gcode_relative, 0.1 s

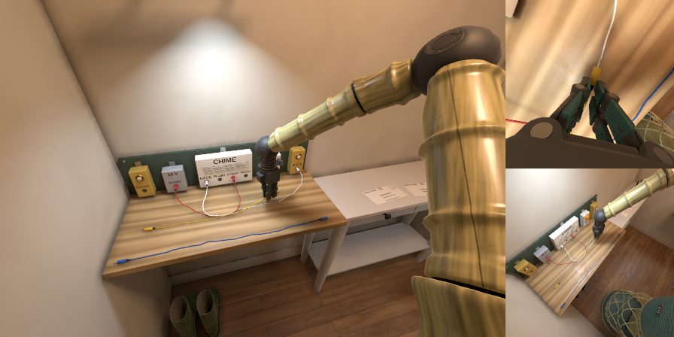R 739 -256 66, 3 -10 -99, -96 -27 0, 11. Camera 135 -23 638, 80 -21 -56, -25 -97 0

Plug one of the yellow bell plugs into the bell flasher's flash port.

G91 G1 X5.5 Y-5.7 Z5.9 A0.1 B0.0 C6.6 S0.0
